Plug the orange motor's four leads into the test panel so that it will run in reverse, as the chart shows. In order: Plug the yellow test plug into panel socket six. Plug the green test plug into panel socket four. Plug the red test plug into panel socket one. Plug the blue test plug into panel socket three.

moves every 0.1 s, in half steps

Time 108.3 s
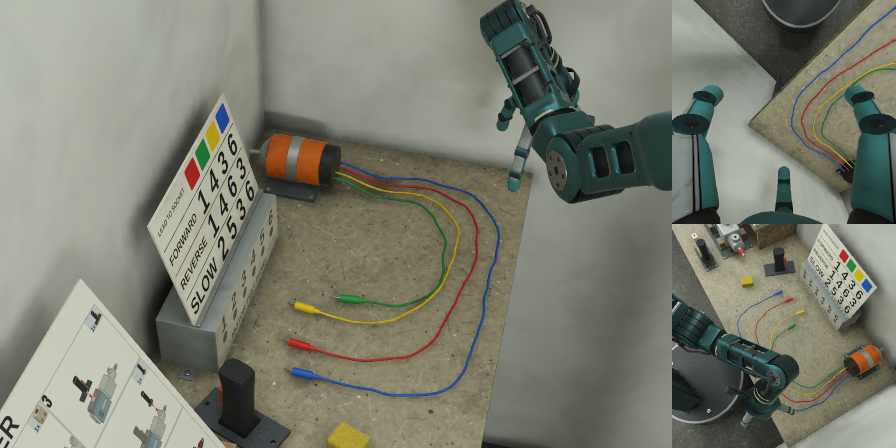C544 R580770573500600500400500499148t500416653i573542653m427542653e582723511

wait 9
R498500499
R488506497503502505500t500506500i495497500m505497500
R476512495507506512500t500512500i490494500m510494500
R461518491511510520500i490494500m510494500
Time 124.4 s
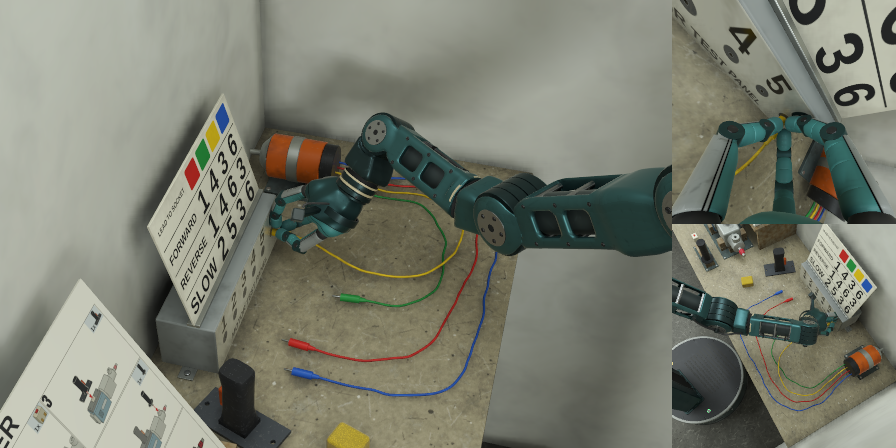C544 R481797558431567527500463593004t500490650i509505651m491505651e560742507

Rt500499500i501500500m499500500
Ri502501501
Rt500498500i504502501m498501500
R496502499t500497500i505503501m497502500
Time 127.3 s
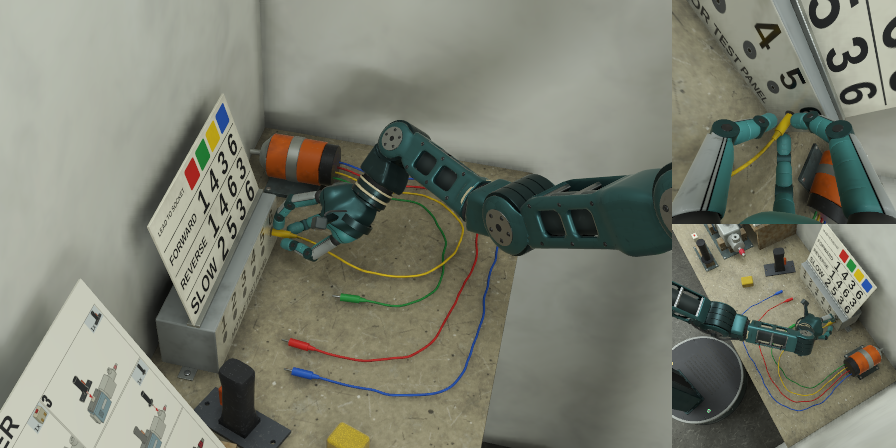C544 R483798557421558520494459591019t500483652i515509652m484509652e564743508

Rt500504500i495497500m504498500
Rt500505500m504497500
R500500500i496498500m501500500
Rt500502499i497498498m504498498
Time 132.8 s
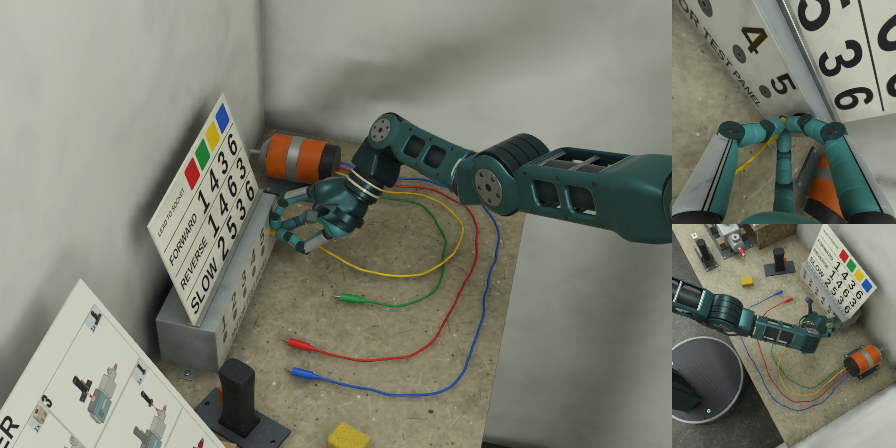C544 R480797558423560519493461592005t500491649i509505651m490506651e557730515

Ri508504504
R460492508i512507505
R488512505499500498500i515509506
Ri518511507
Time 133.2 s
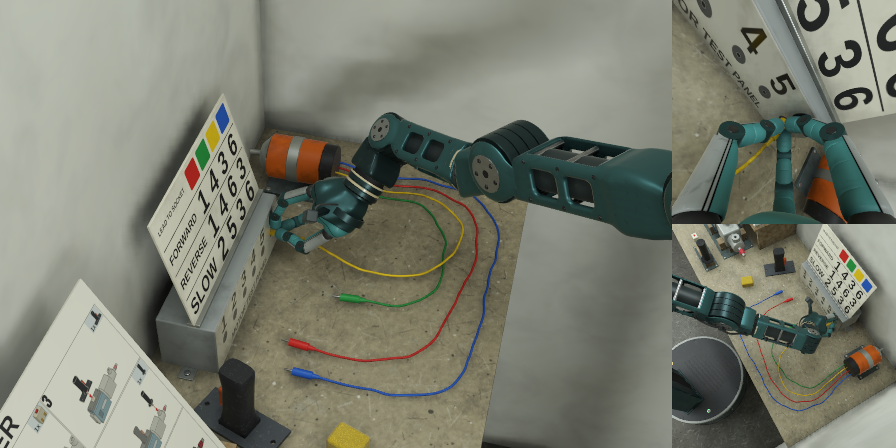C544 R480797558422560518492462592004t500491649i509505651m490506651e556727517

hold
Ri505503502
Ri508505503
R486510504i511507504
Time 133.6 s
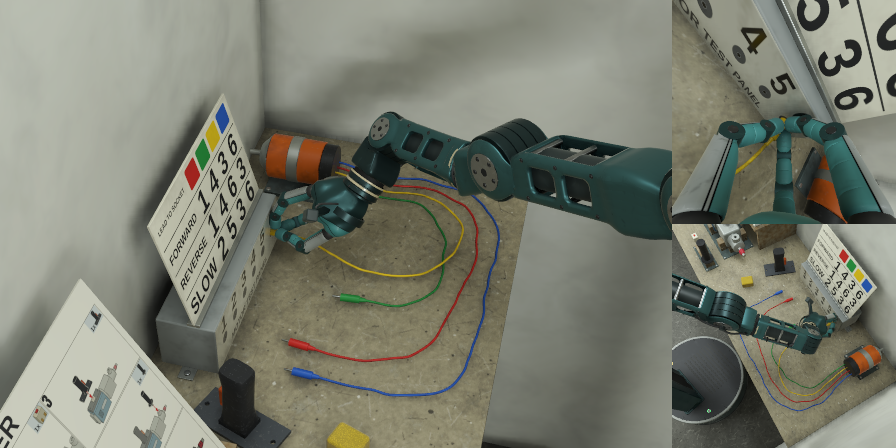C544 R480797558422560518492462592004t500491649i508505651m490506651e556726517

Ri515509505
Rt500522485m531482473
R486510504t500510495i506503503m514492491
Rt500499500i501500500m500500501
Ri501501500m499501500
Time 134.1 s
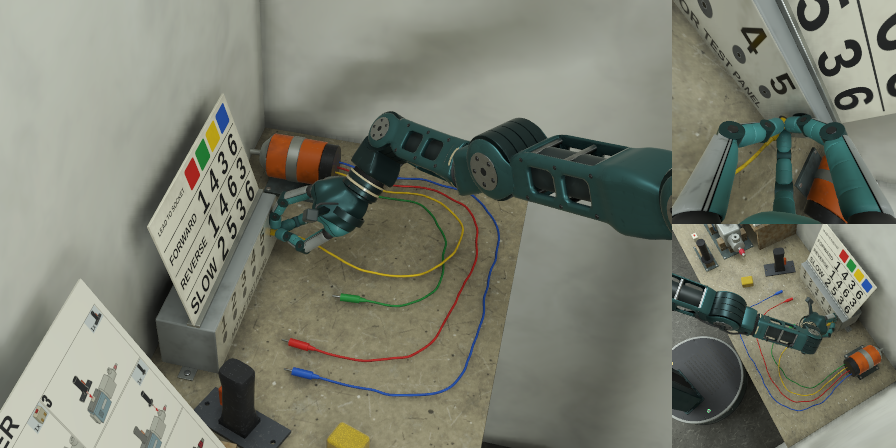C544 R480797558422560518492462592004t500491649i508505651m490506651e556726517

Rt500498500i503502500m498501500
R487512503t500498500i505503501m497502500
Rt500495501i509505502m495503500
Rt500488504i516509504m491505502
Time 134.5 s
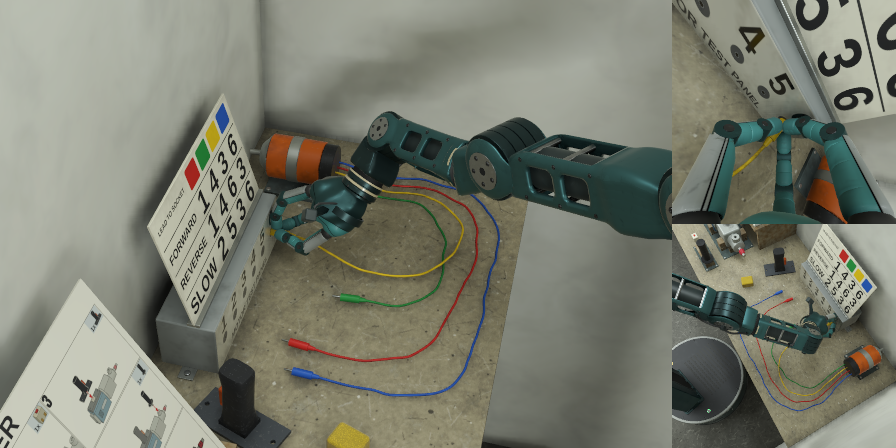C544 R480797558422560518492462592005t500489648i506503648m488507651e556726517

R489510501t500484505i519511505m491505502
Rt500484505i522513506m495503501
Rt500495502i523513507e498506493
R489494503t500502500i524514507
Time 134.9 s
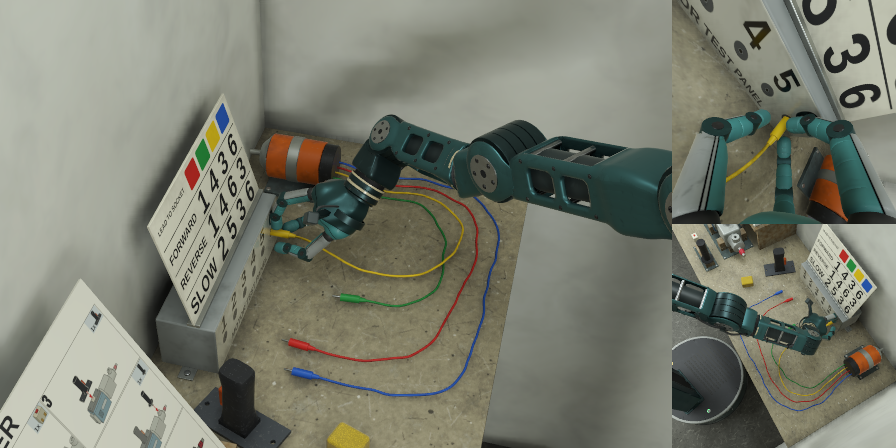C544 R481799558422560518492462592026t500472653i511506648m480512652e557728516

R494482500i524514507
R498470499i525515507
R510464493502500501500i525515507
R526462482i523513506
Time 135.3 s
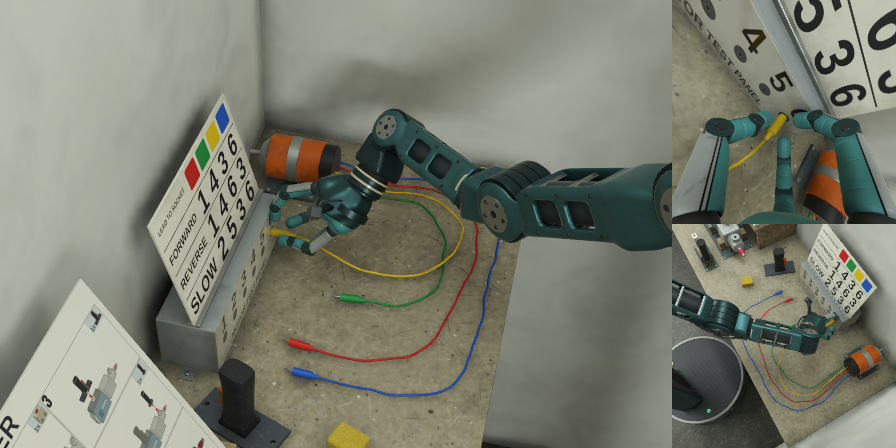C544 R483795558423560519493462592032t500476652i522512652m480512652e562741509

R542468470502502501500i519511505
R559484459501504502500i509505502
R575500446i489494498
R583508442503502505500i483490496
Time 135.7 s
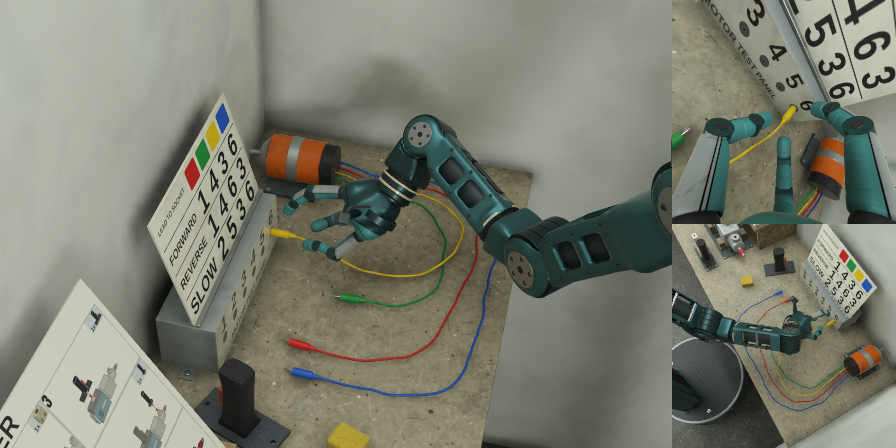C544 R494791549422559521495461592044t500476652i537521656m480512652e573756498

R581510440503504505500i484491496
R579512439503504505500i491495498
R574510442503504505500
R568510449i498499500
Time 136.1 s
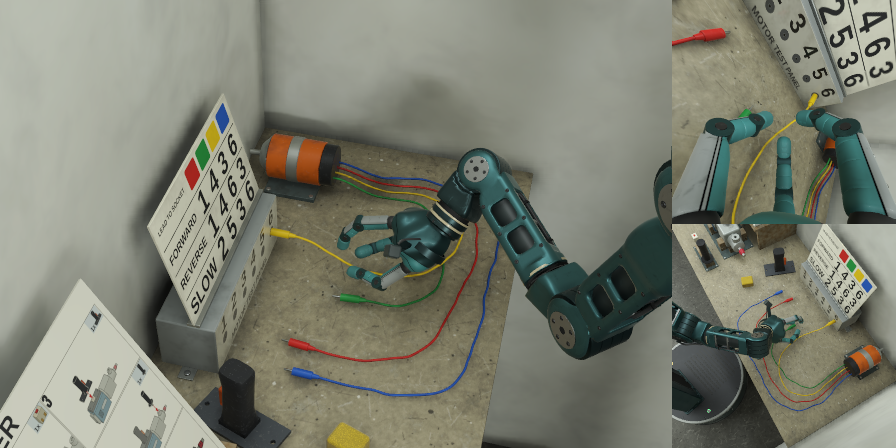C544 R511793537421556525499458591032t500476652i522512653m480512652e586767481

R558508456501502502500
R543506466
R530504475
R516502488
